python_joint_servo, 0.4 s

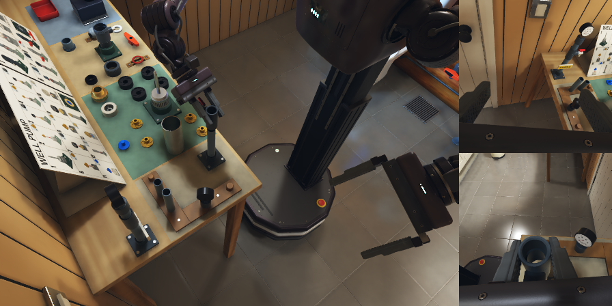R joints 54 46 -60 99 -65 21 -143, 445 -25 239, -16 80 -58, 98 19 0, 32. L joints 37 140 -49 130 -2 23 -61, 447 398 452, 77 -30 -57, -26 -95 15, 110. Torso joints 880. Base. Camera 733 433 939, -32 -41 -85, -84 55 5
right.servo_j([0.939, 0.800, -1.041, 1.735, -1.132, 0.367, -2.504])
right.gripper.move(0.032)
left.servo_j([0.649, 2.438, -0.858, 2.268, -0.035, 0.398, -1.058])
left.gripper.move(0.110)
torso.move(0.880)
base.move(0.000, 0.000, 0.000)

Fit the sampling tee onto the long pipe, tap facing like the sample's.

right.servo_j([0.950, 0.792, -1.057, 1.708, -1.146, 0.380, -2.538])
right.gripper.move(0.001)
left.servo_j([0.650, 2.439, -0.859, 2.269, -0.035, 0.399, -1.058])
